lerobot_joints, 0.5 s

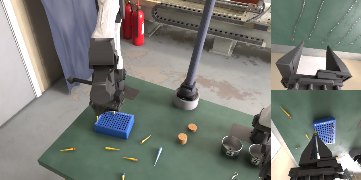R joints 26 -3 112 71 89 -75, 299 -230 103, 0 1 -100, -98 -19 0, 6. L joints 1 26 73 82 91 -1, 398 296 120, -2 2 -100, 4 100 2, 75. Camera 767 165 730, -67 -35 -66, -46 89 0
{"right_j1.pos": 25.7, "right_j2.pos": -3.5, "right_j3.pos": 112.0, "right_j4.pos": 71.1, "right_j5.pos": 89.3, "right_j6.pos": -75.0, "right_grip.pos": 8, "left_j1.pos": 1.5, "left_j2.pos": 26.1, "left_j3.pos": 72.8, "left_j4.pos": 82.5, "left_j5.pos": 91.2, "left_j6.pos": -1.0, "left_grip.pos": 100}

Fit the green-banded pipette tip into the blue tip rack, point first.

{"right_j1.pos": 28.8, "right_j2.pos": -1.2, "right_j3.pos": 113.2, "right_j4.pos": 69.4, "right_j5.pos": 92.3, "right_j6.pos": -72.2, "right_grip.pos": 6, "left_j1.pos": 1.5, "left_j2.pos": 26.1, "left_j3.pos": 72.8, "left_j4.pos": 82.5, "left_j5.pos": 91.2, "left_j6.pos": -1.0, "left_grip.pos": 100}
